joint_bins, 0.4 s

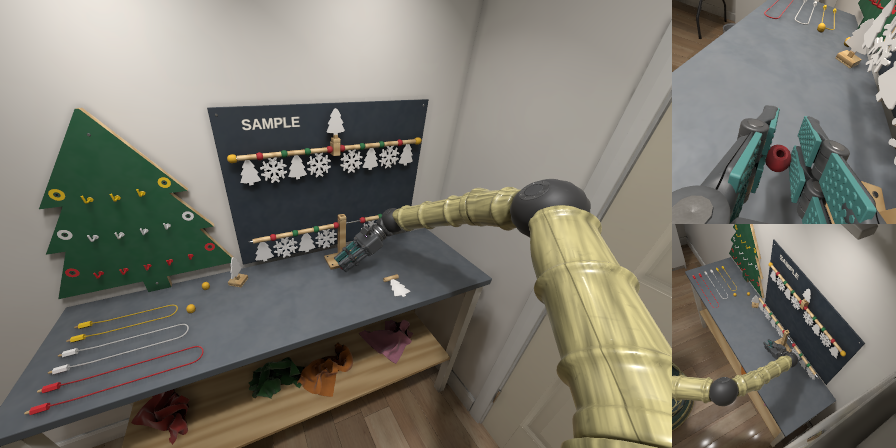R joints 106 28 40 69 7 -69 65, 858 -112 76, -28 80 -53, 95 32 0, 22. Torso joints 559. Base. Head -6 30. Camera 140 -10 653, 86 -9 -50, -10 -99 0

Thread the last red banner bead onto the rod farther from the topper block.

129 128 128 128 128 128 129 44 128 128 128 128 128 128
